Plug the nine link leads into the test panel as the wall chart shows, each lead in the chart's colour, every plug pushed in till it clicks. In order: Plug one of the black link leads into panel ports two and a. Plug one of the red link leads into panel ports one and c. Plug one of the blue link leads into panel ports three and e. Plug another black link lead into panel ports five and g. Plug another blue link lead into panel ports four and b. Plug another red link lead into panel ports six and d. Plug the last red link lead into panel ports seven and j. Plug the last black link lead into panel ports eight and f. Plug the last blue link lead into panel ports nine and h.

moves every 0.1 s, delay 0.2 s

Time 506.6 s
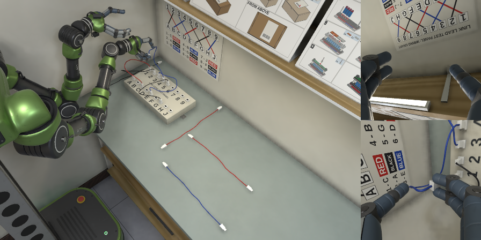C549 R463754582556567549448574458035t500473645i512525647m488525646e411751464 L442693553591522535474464590087t500553645i512449646m488449647e371768502

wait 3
R500499498 L500499498
hold
hold
R500499498 B496501500
Rm500501501 B484501499
B467502499
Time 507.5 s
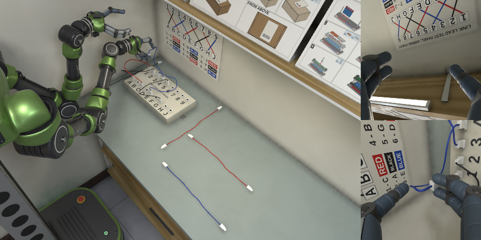C549 R463754582556567549448574458035t500473645i512525647m488525646e411751464 L442693553591522535474464590087t500553645i512449646m488449647e372768502

B454503499
L494495493 B450504498
B455503498
B469502499
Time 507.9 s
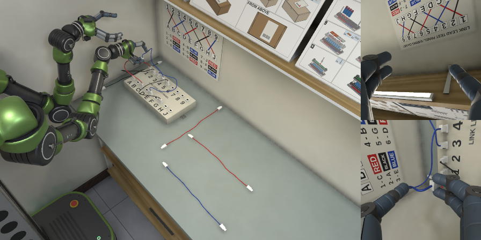C549 R452754573556567549448574458035t500473645i512525647m488525647e402751457 L431693544591522535474464590087t500553645i512449646m488449647e363768495

B486501500
Rm500501500
hold
hold
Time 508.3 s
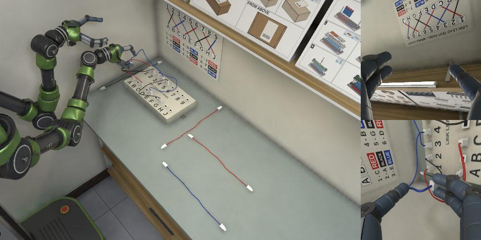C549 R442753565557567549448575458035t500473645i512525647m488525647e391751449 L422692536591522535474464590087t500553645i512449646m488449647e352768487

hold
hold
hold
hold
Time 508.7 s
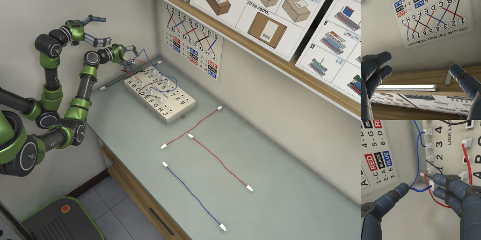C549 R444754566556567548448574458035t500473645i512525647m488525647e391751449 L423693537591522535474464590087t500553645i512449646m488449647e352768487

hold
Rm500502500
hold
hold
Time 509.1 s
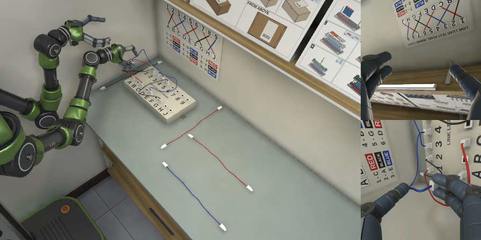C549 R444754566556567548448574458035t500473645i512525647m488525647e391751449 L423693537591522535474464590087t500553645i512449646m488449647e352768487

hold
hold
R501507500500499499500m500501500
R501515500500498499500
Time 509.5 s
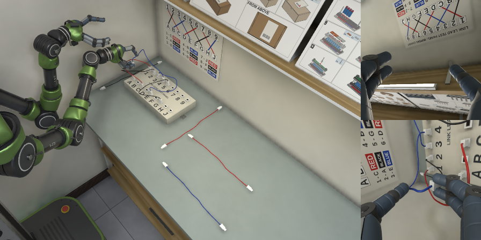C549 R444754566556567548448574458035t500473645i512525647m488526647e391751449 L423693537591522535474464590087t500553645i512449646m488449647e352768487

R501523501499497499500
R501525501499497499500
R501525502499497498500
R501526501499497498500
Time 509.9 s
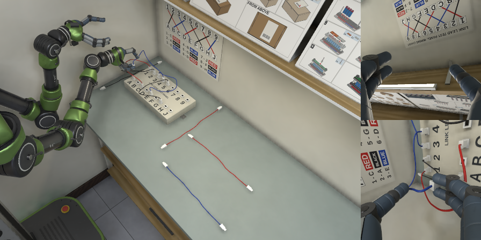C549 R444759567556567549449574456035t500473645i512525647m488525646e391752448 L423693537591522535474464590087t500553645i512449646m488449647e352768487

R500526501499497498500
R500524501499497498500
R500516501
R500508500
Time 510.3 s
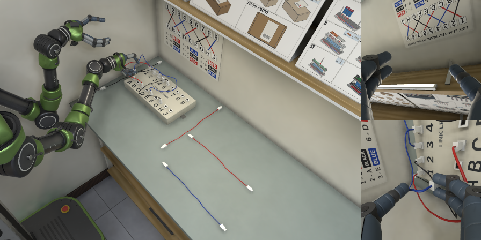C549 R444768568556566550453575454035t500473645i512525647m488525646e392753447 L423693537591522535474464590087t500553645i512449646m488449647e352768487

R500502499
hold
hold
R500501496501500500500t500496500i500504499m500506500
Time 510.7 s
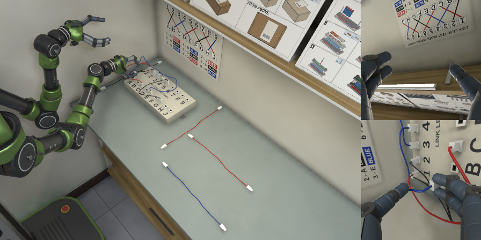C549 R444771568556566550454575453035t500473645i512525647m488525646e392753446 L423693537591522535474464590087t500553645i512449646m488449647e352768487

R500504494501500499500
R500506492502499498500i500505499m500507500
R500507492i500503500m500505501
R500507491502499498500
R500506492
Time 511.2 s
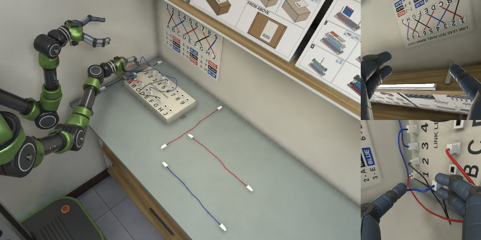C549 R444772567556565551455576453043t500470645i512530646m488530646e392755445 L423693537591522535474464590087t500553645i512449646m488449647e352768487

Ri500499500
R500502496501500499500i500498500m500501500
Ri500497500m500499500
hold
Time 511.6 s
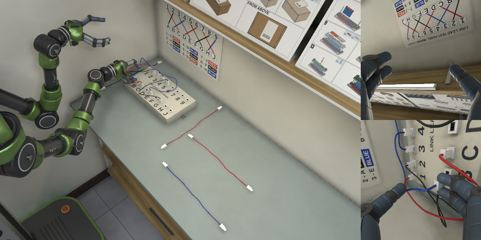C549 R445775565557563553456577454045t500469645i512532646m488532647e391758442 L423693537591522535474464590087t500553645i512449646m488449647e352768487

Ri500497500
Ri500497500m500499500
hold
R502500501
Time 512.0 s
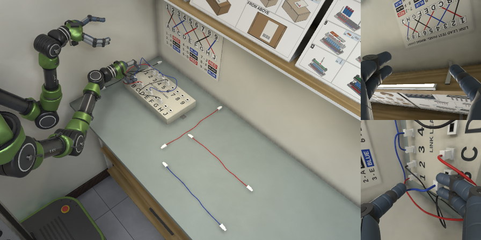C549 R445775565557563553457578455044t500469645i512530647m488531647e391758442 L423693537591522535474464590087t500553645i512449646m488449647e352768487

R506503505501499500500
R508506506
R506508504
R503507501
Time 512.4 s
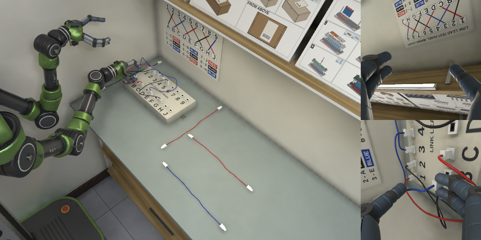C549 R445775565557562553457578455043t500469645i512529647m488529647e392757442 L423693537591522535474464590087t500553645i512449646m488449647e352768487

R501505499
hold
R500501499
hold
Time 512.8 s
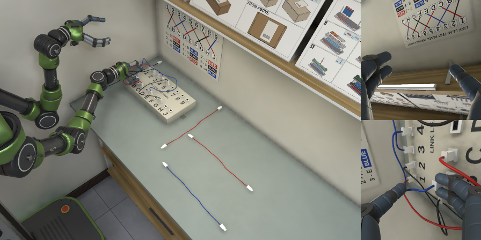C549 R447778567557562554457578455043t500469645i512529647m488529647e392756443 L423693537591522535474464590087t500553645i512449646m488449647e352768487

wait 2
R500499498m500501500
R499500497
R499501497
R499502498i500499499
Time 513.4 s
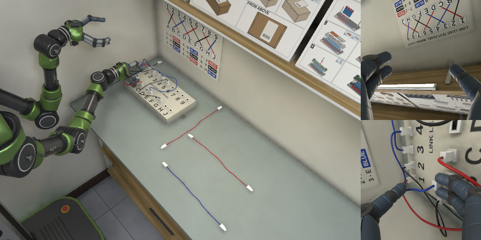C549 R447778567557562554457578455043t500469645i512529647m488529647e392756443 L423693537591522535474464590087t500553645i512449646m488449647e352768487

R500502498
R500503499
R500504498
R500505498i500500501
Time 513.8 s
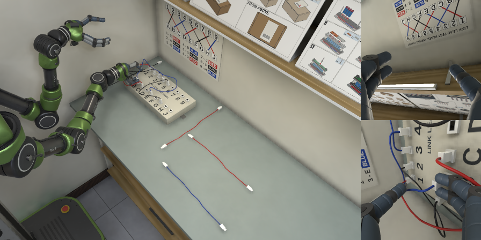C549 R447779567557562554457578455042t500469645i512529646m488529646e392756443 L423693537591522535474464590087t500553645i512449646m488449647e352768487

Ri500500501
Rm500503501
R500502499i500502500
Ri500503500m500504501
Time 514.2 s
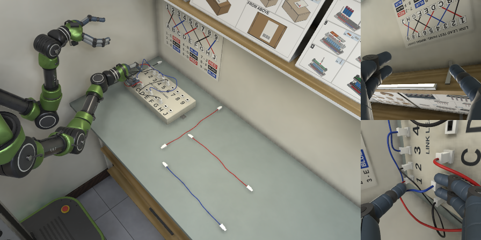C549 R447780567557562554457578455041t500469645i512527646m488528646e392757443 L423693537591522535474464590087t500553645i512449646m488449647e352768487

Rm500505501
Ri500504501
Rt500518500
Rt500524496
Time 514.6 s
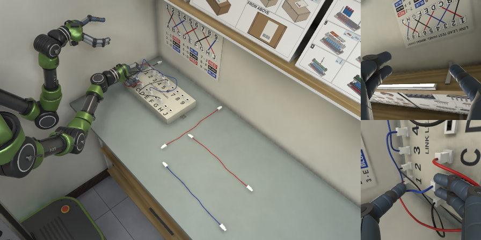C549 R447780567557562554457578455041t500469645i512527646m488527646e392756443 L423693537591522535474464590087t500553645i512449646m488449647e352768487

Rt500524495
Rt500525492
hold
hold
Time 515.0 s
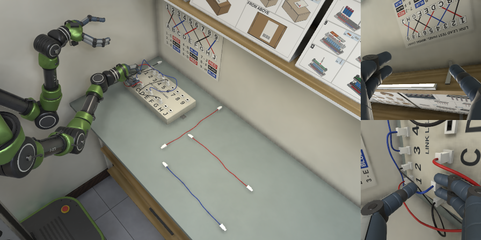C549 R447780567557562554457578455021t500489643i512528646m488528646e392756443 L423693537591522535474464590087t500553645i512449646m488449647e352768487

hold
Rm500503501
hold
hold
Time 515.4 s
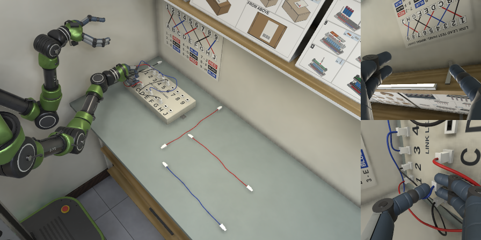C549 R447780567557562554457578455006t500505638i512528646m488529646e392756443 L423693537591522535474464590087t500553645i512449646m488449647e352768487

R501505498
R501508498
R501512498
R501514498
R501516498
R502517498
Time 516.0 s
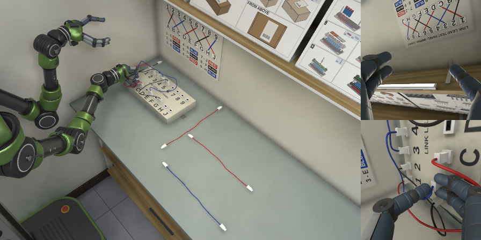C549 R446781566557562554457578455005t500505638i512527646m488527646e392756443 L423693537591522535474464590087t500553645i512449646m488449647e352768487

R502516498
hold
hold
hold
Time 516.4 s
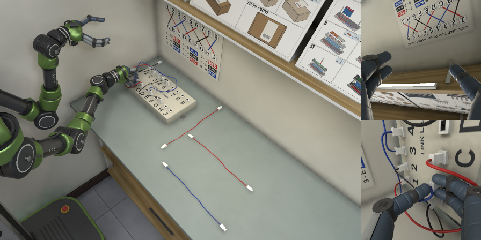C549 R446783566557562554457579455002t500505638i512525645m488525646e392756443 L423693537591522535474464590087t500553645i512449646m488449647e352768487

R501504498t500482506i500497501m500497501
R501499498t500455507i500505501m500506501
R501497498t500442504i500517502m500517502
R500494498t500454500i500532501m500532501
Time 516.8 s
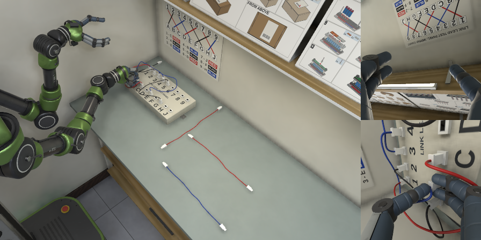C549 R446783566557562554457578455004t500502639i512523645m488523645e392756443 L423693537591522535474464590087t500553645i512449646m488449647e352768487

R499497496t500476499i500538499m500538499
R497498495t500494501i500535497m500535497
R496501494i500531496m500531496
R496501494t500502501i500517497m500517497
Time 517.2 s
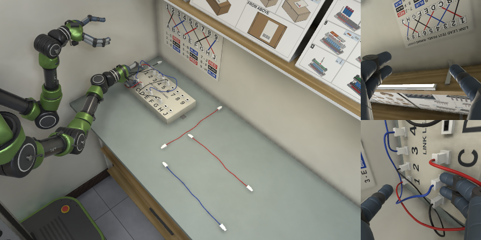C549 R446781566557562554457578455075t500447644i512539647m488539647e392757443 L423693537591522535474464590087t500553645i512449646m488449647e352768487

R496500494m500514498
R496497495t500501500
R496489495m500511499
R496481496i500508499m500509499
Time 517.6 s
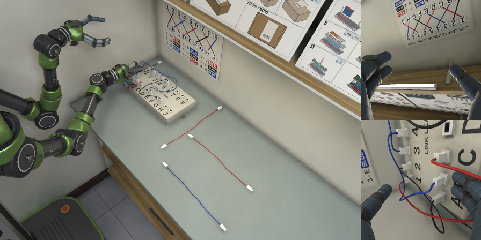C549 R446779565557562554457579455089t500447646i512554646m488553646e392758442 L423693537591522535474464590087t500553645i512449646m488449647e352768487

R497475497i500503500m500505499
R498472498i500498501m500494501
R499479498i500495501m500490501
Ri500494501m500489501
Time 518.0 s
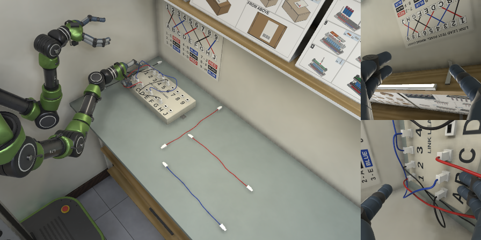C549 R445775564557562554457578455098t500448646i512563645m488563645e391759441 L423693537591522535474464590087t500553645i512449646m488449647e352768487

Ri500492501m500493501
Ri500493501
Ri500494501
hold
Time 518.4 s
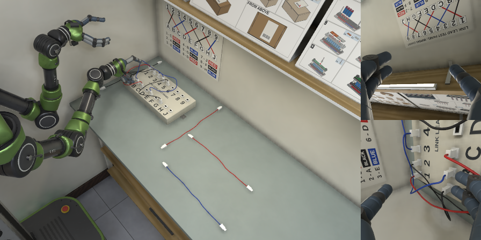C549 R444770564557562554457578455090t500448646i512557646m488553646e391759441 L423693537591522535474464590087t500553645i512449646m488449647e352768487

R499493496503500500500t500491500i500507500m500509500
R498482491509498499500t500483500i500517500m500517500
R497468484518496499500t500483500m500516500
R497456475526493498500
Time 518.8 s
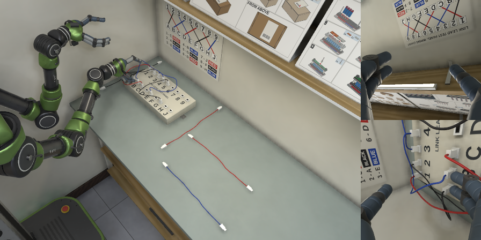C549 R445770564557562554457579455089t500446646i512552647m488553647e391759441 L423693537591522535474464590087t500553645i512449646m488449647e352768487

R498448468529488497500t500496500m500504500
R500446462527483494500
R502452461520478490500i500501500
R503462463512476486500
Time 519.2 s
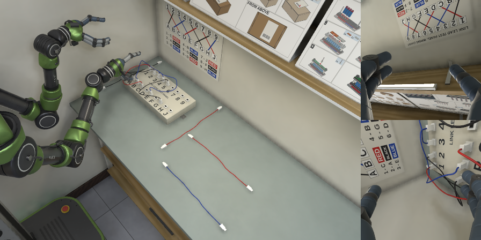C549 R444757558553546571461588472122t500430646i512568647m488569647e391766431 L423693537591522535474464590087t500553645i512449646m488449647e352768487

R503472468506478484500
R503483475502482486500
R502490481499486489500
R502493485498488491500
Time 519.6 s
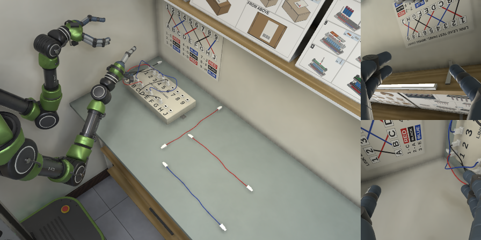C549 R444744547538526589478596481123t500429646i512569647m488569647e394774417 L423693537591522535474464590087t500553645i512449646m488449647e352768487

R502494484497488490500
R504494480496485488500
R506497474495482485500
R508499470493480482500
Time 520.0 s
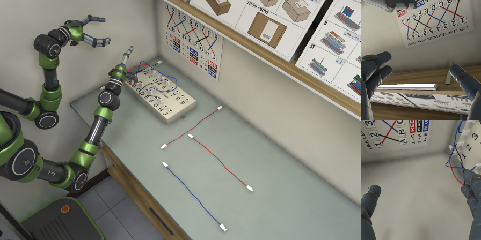C549 R445741542527524593493597478123t500429646i512569647m488569647e396775412 L423693537591522535474464590087t500553645i512449646m488449647e352768487

R509503469491479481500
R510506469487479481500
R510510469484479481500
R511513469480480482500
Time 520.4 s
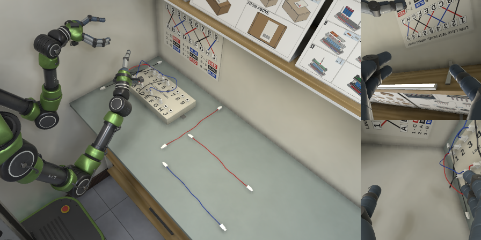C549 R447741534512527596516595472123t500429646i512569647m488569647e400776408 L423693537591522535474464590087t500553645i512449646m488449647e352768487

R512515469476481483500
R514516470472482485500
R515517471469484486500
R516517473467486489500
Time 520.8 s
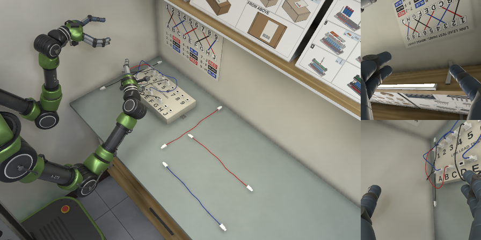C549 R450745524498544590542582461123t500429646i512569647m488569647e408774409 L423693537591522535474464590087t500553645i512449646m488449647e352768487

R516517474465489491500
R517516475464491494500
R517515475463494496500
R518513475463496499500
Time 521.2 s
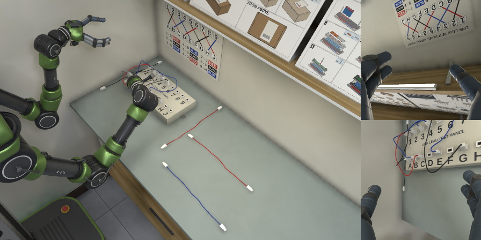C549 R456752515493573568560558445123t500429646i512569647m488569647e418767415 L423693537591522535474464590087t500553645i512449646m488449647e352768487

R518511476464498500500
R516507478468499501500
R512503481475500502500
R507501487484500501500
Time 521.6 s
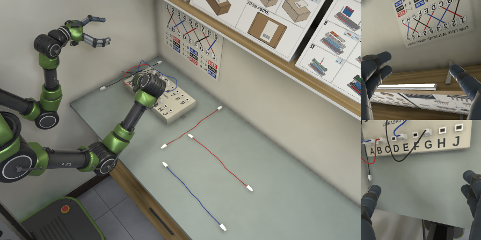C549 R462757506492594533565530430123t500429646i512569647m488569647e427757424 L423693537591522535474464590087t500553645i512449646m488449647e352768487

hold
R500499497497500500500
R500499499
hold
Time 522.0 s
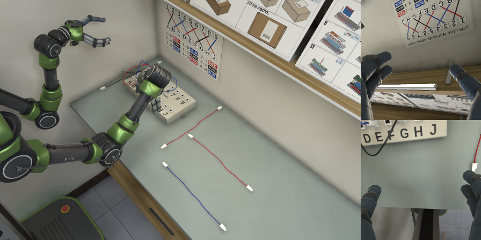C549 R465759501491599511565514426123t500429646i512569647m488569647e430751429 L423693537591522535474464590087t500553645i512449646m488449647e352768487

hold
B500498500
B502492500
B504483500
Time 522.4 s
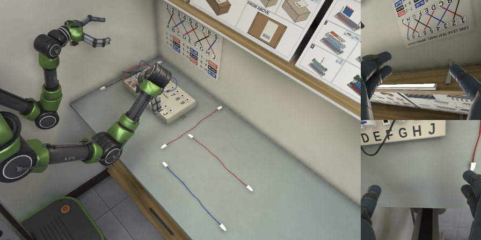C549 R465758501491599510565514425123t500429646i512569647m488569647e430751429 L423693537591522535474464590087t500553645i512449646m488449647e352768487

B506473500
B507465500
B509458500
R500499498 B510451500
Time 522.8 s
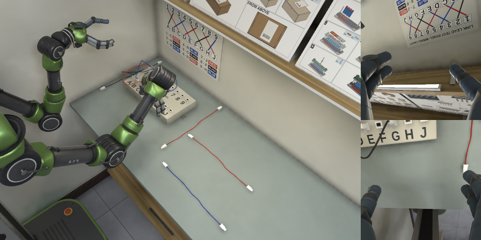C549 R471758496491599510565513425123t500429646i512569647m488569647e436751426 L429693533591522535474464590087t500553645i512449646m488449647e357768483

B511445501
B512439501
B514435500
B515432500
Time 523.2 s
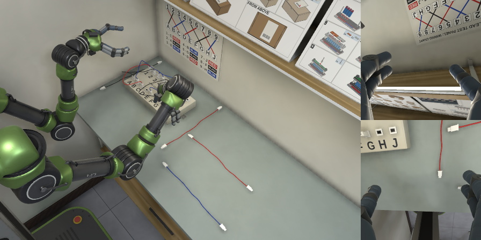C549 R488758483491599510565514425123t500429646i512569647m488569647e452751413 L446693520591522535474464590087t500553645i512449646m488449647e373768471

B515430500
B515428501
B515428500
B515429500
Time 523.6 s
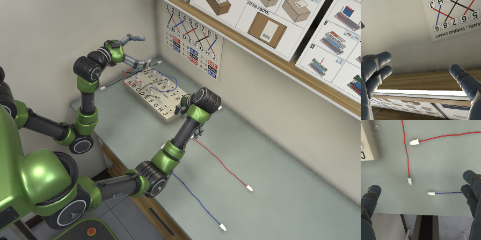C549 R512759466491599510565514425123t500429646i512569647m488569647e475751397 L471693502591522535474464590087t500553645i512449646m488449647e396768454

B514432500
B513435501
B513439500
B512444500
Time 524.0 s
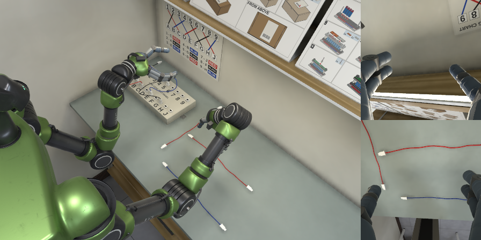C549 R536759448490599510565514426123t500429646i512569647m488569647e499751379 L494693484591522535474464590087t500553645i512449646m488449647e420768436

B510451500
B509458501
B507465500
B506473500
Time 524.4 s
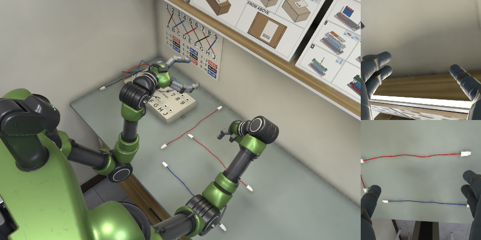C549 R555759434490599510565514426123t500429646i512569647m488569647e518751364 L513693470591522535474464590087t500553645i512449646m488449647e440768422

B504482500
B502491500
hold
hold
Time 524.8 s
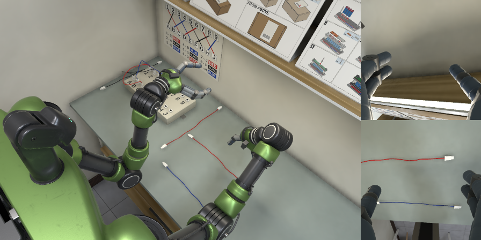C549 R563759428490599510565514426123t500429646i512569647m488569647e528751357 L521693464591522535474464590087t500553645i512449646m488449647e449768414

hold
hold
hold
hold
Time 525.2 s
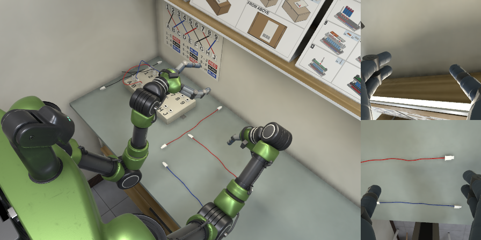C549 R562758428491599510565514426123t500429646i512569647m488569647e528751357 L520693464591522535474464590087t500553645i512449646m488449647e450768414

hold
hold
L498501500500499500500i500499500m500499500
R499502499 L495508501501496499500t500509500i500491500m500491500
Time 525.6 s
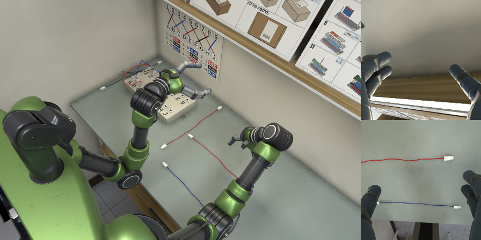C549 R563758428491599510565514426123t500429646i512569647m488569647e528751357 L521693464591522535474464590087t500553645i512449646m488449647e450768414

R499505498499500501500 L492517502504491499500t500517500i500483500m500483500
R499508498 L488526503508486499500t500516500i500484500m500484500
R499510498 L486532504513482500500
R499511498 L487533504519481502500
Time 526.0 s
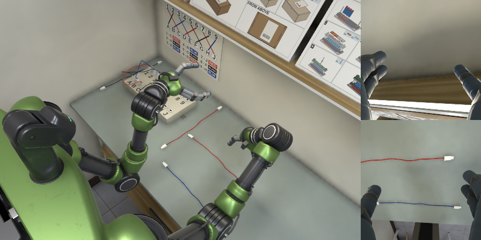C549 R563760428490599510565514426123t500429646i512569647m488569647e528751356 L520696465589521541469463587109t500564646i512438647m488438647e448770412

R499512499 L489532503525483505500t500501500
R499512499 L493530501529487509500
R499512499500501500500 L496529501532491513500
R499511499 L499529502533496516500
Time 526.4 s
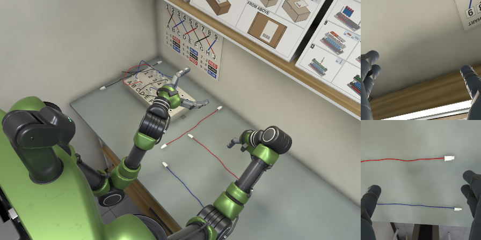C549 R563763428490599509565514425123t500429646i512569647m488569647e528753355 L515707467578512561454445570122t500570645i512431647m488431647e434778401

R500511499 L502530503532501519500
R500511500501500499500 L504533505529506521500
R500512500 L506536508525510523500
R499512499502500499500 L506539510521513523500
